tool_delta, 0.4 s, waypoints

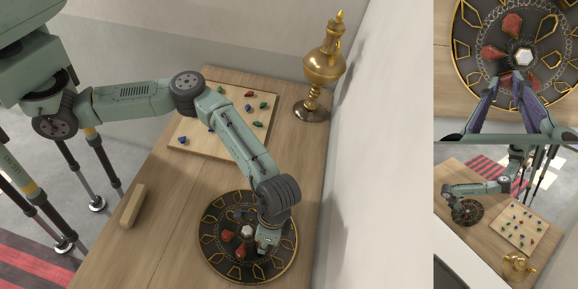R 126 758 306, 0 100 0, 23 0 97, 24. Base. Camera 794, 0 76 65, 100 0 0

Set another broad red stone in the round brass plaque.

R500500506500500500476
